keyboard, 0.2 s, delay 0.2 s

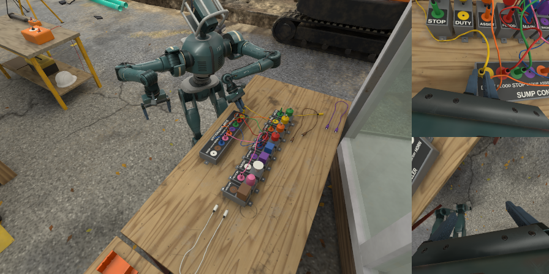R -278 753 862, 0 100 0, -90 0 -44, 110. L 185 903 1042, 45 77 -46, -73 2 -68, 13. Base. Camera 988, -3 74 67, 100 4 0

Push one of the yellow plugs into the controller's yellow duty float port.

L> a5 f1 s9 x13
